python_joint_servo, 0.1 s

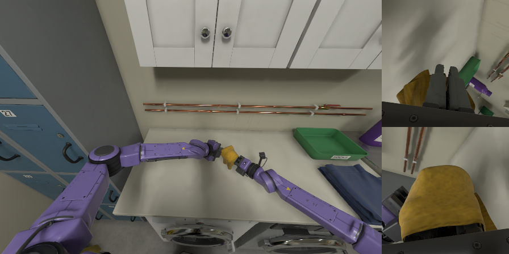R joints 51 58 105 107 47 0 76, 577 -91 133, 63 74 -21, 28 -47 -84, 27. L joints 77 28 86 92 -124 -34 -29, 609 -62 122, 55 -62 -56, 55 -23 80, 8. Torso joints 826. Base. Head 11 40. Camera 133 17 674, 75 15 -64, 20 -98 0
right.servo_j([0.892, 1.008, 1.825, 1.875, 0.824, 0.005, 1.331])
right.gripper.move(0.027)
left.servo_j([1.340, 0.483, 1.505, 1.607, -2.168, -0.596, -0.510])
left.gripper.move(0.008)
torso.move(0.826)
base.move(0.000, 0.000, 0.000)
head.move(0.200, 0.700)

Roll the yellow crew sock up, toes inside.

right.servo_j([0.906, 1.007, 1.810, 1.873, 0.829, 0.001, 1.335])
right.gripper.move(0.036)
left.servo_j([1.339, 0.482, 1.506, 1.604, -2.170, -0.596, -0.507])
left.gripper.move(0.005)
